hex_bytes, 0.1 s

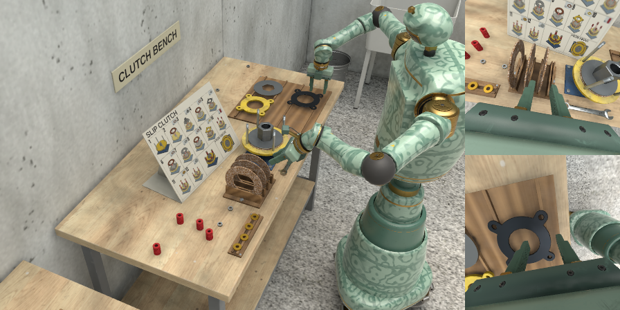R 394 1208 1964, 0 100 0, 93 0 -37, 53. L 145 1115 1348, -65 70 29, 42 0 91, 30. Base. Camera 1273, 0 63 78, 100 1 0

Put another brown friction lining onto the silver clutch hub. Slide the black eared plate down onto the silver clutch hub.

82180A80B80580B818850800800800800800800BAE800800800
